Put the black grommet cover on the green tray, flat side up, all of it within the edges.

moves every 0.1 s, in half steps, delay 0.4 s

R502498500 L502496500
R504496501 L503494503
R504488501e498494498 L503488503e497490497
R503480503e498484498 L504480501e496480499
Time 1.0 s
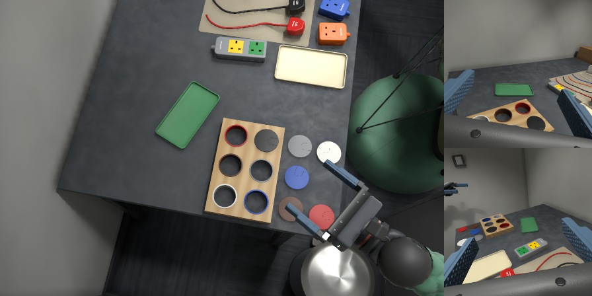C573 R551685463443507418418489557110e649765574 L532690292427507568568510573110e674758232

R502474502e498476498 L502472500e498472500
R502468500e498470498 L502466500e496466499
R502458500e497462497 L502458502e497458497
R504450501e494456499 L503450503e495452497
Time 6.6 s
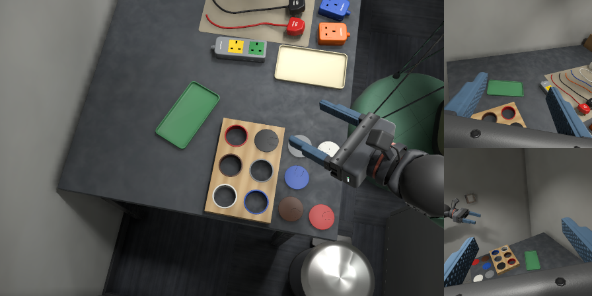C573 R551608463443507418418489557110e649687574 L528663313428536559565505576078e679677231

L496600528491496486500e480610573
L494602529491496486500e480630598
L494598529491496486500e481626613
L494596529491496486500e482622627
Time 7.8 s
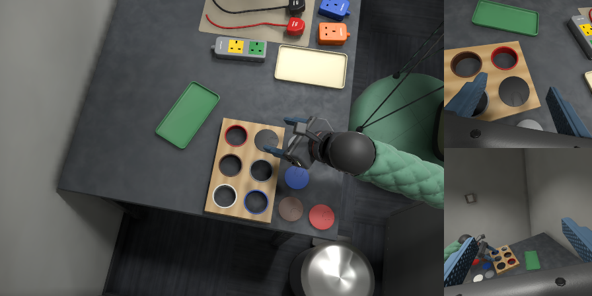C573 R551608463443507418418489557110e649687574 L522729332440568543558500581078e672734285

hold
hold
hold
hold
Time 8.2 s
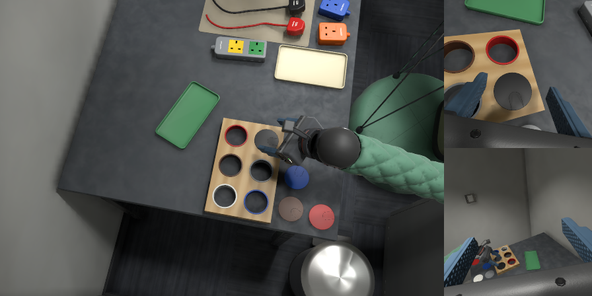C573 R551608463443507418418489557110e649687574 L520738335443572540557500582078e670739293

hold
L502494498
hold
L502496498
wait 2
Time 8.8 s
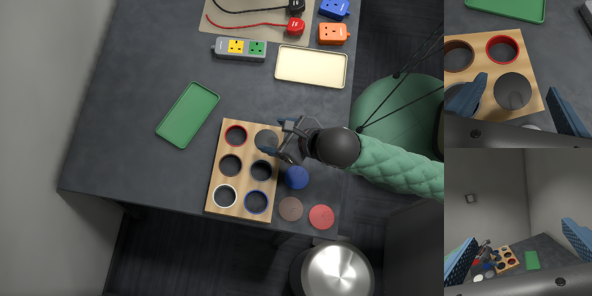C573 R551608463443507418418489557110e649687574 L520738335443572540557500582078e670739293

L495512503
L489526506
L488534508
L490536506
L495532505
L498526502
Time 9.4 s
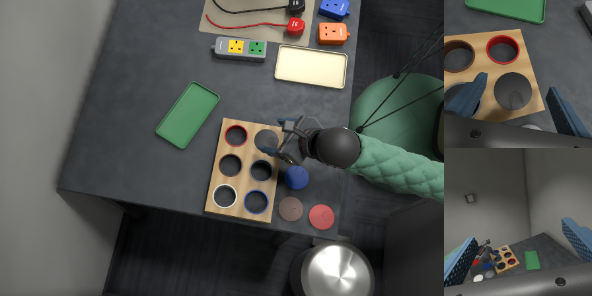C573 R551607463443507418418489557110e649687574 L520739335443572540557500582078e670739294

L500516500
L502510498e495498495
L502504498e493496494
Le492500498
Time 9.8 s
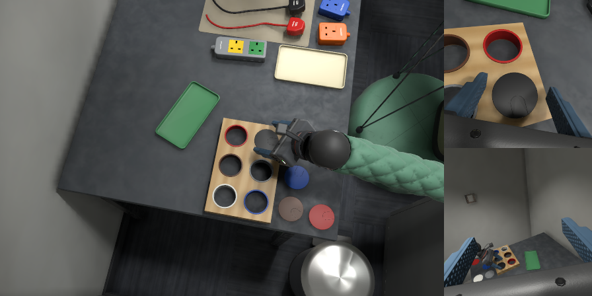C573 R551608463443507418418489557110e649687574 L517747336443572540557500582078e669741297

hold
hold
L502498500500500500481
hold
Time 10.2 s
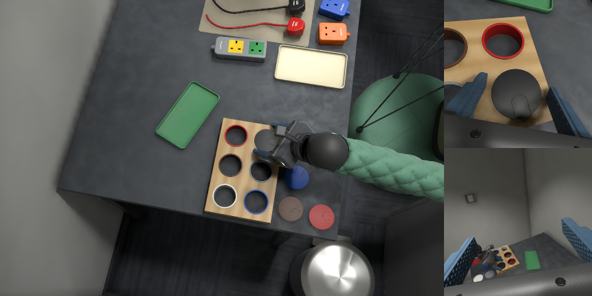C573 R551607463443507418418489557110e649687574 L517750336443572540557500582078e670740296

hold
hold
L500496498
L500486498
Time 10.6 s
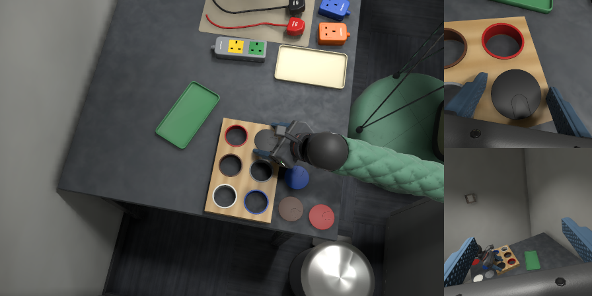C573 R551608463443507418418489557110e649687574 L517750336443572540557500582078e670740296

L500476500
L493466505
L480460508e457506507
L455460517e432522550
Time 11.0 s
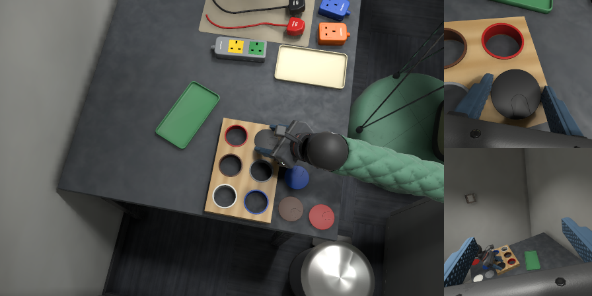C573 R551608463443507418418489557110e649687574 L517749336443572540557500582064e670740296

L433466526e411526562
L415474534
R502498500 L406482539
L401490540
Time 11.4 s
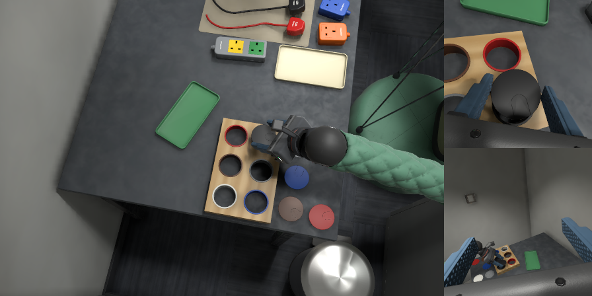C573 R551607463443507418418489557110e649687574 L514742338443572540557500582064e666741297

L399498539e391494531
R505496497 L404506538e399490529
L404514538
L415522533
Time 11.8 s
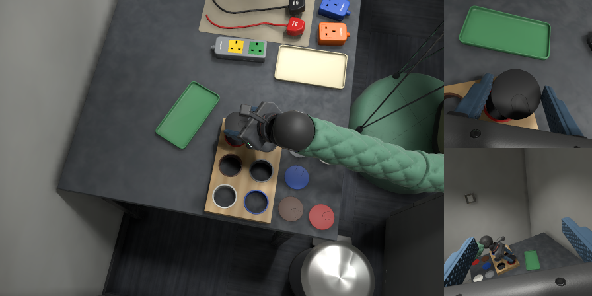C573 R551608464443507418418489557110e649687574 L495738346443572540557500582064e646744307

L428526527
L453528520
L471524512
L489512504
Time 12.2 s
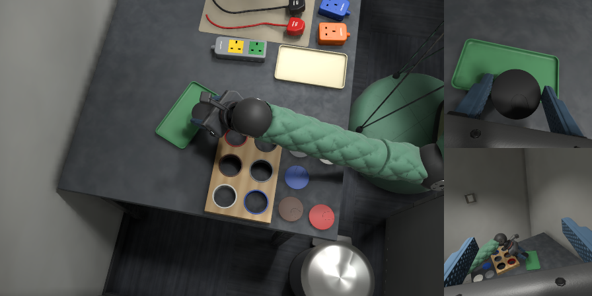C573 R551608463443507418418489557110e649687574 L473741354443572540557500582064e625743314

hold
hold
hold
L502512498
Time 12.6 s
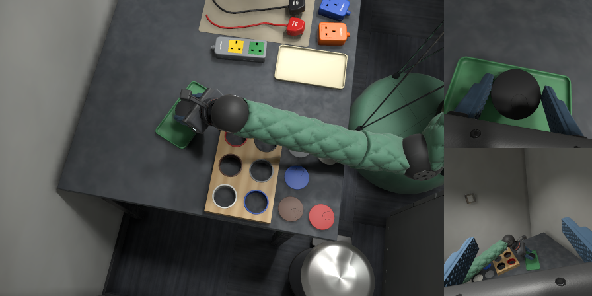C573 R551608464443507418418489557110e649687574 L463747358443572540557500582064e616742320

L502526500e498500498
L502530500500502500500e500500498
L502524498
L503516497
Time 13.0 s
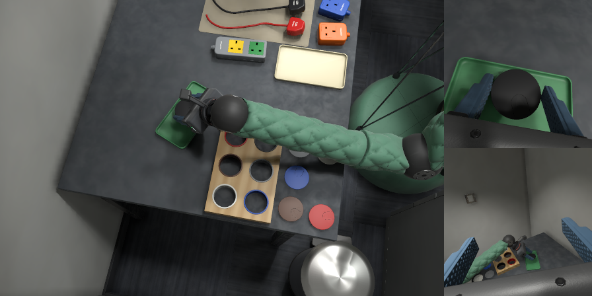C573 R551608464443507418418489557110e649687574 L463747358443572540557500582064e615742320

L502510498
hold
hold
L502498498500500500540
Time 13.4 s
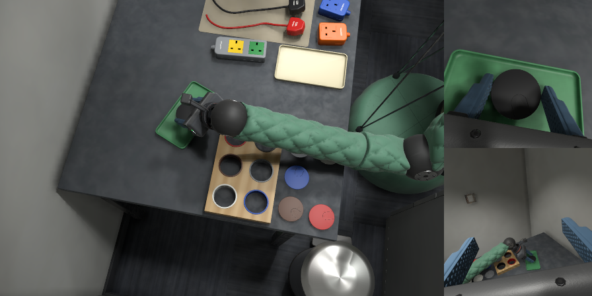C573 R551608463443507418418489557110e649687574 L463753358443572540558500582064e617742320

L502498498500500500540
L502498498500500500540
L502498500500500500532
hold
hold
